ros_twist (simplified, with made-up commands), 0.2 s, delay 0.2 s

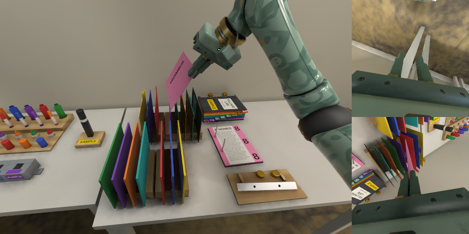R 581 -159 1171, 45 43 -78, 6 86 51, 2. L 294 149 662, 19 -22 -96, 8 97 -21, 28. Base. Head -12 37. Camera 171 -18 1337, 78 -17 -61, -21 -98 0

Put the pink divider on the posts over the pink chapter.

right_twist: {linear: {x: -0.077, y: -0.182, z: -0.044}, angular: {x: 0.68, y: -0.09, z: 0.09}}
right_gripper: {position: 0.000}
left_twist: {linear: {x: 0.000, y: 0.000, z: 0.000}, angular: {x: 0.00, y: 0.00, z: 0.00}}
left_gripper: {position: 0.029}
cmd_vel: {linear: {x: 0.000, y: 0.000}, angular: {z: 0.00}}
head: {pan: 0.00, tilt: 0.00}
